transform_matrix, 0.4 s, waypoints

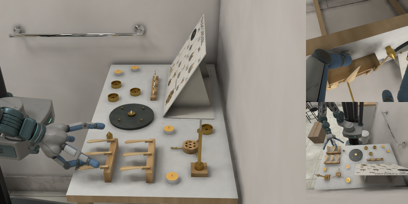R 416 -133 41, 68 38 -62, 36 56 74, 101, tips 0 -27 156, 124 0 137, 0 93 158, -124 0 137. Base. Camera 840 -1036 803, -19 84 -52, 98 20 -3
matrix: -0.632 0.364 0.684 0.416 0.734 0.563 0.379 -0.133 -0.248 0.742 -0.623 0.041; gripper: 0.101; thumb: 0.000 -0.027 0.156; index: 0.124 0.000 0.137; middle: 0.000 0.093 0.158; ring: -0.124 0.000 0.137
base: 0.000 0.000 0.000

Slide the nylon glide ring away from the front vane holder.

matrix: -0.636 0.371 0.677 0.411 0.733 0.563 0.382 -0.134 -0.239 0.739 -0.630 0.036; gripper: 0.115; thumb: 0.000 -0.038 0.162; index: 0.126 0.000 0.136; ring: -0.126 0.000 0.136
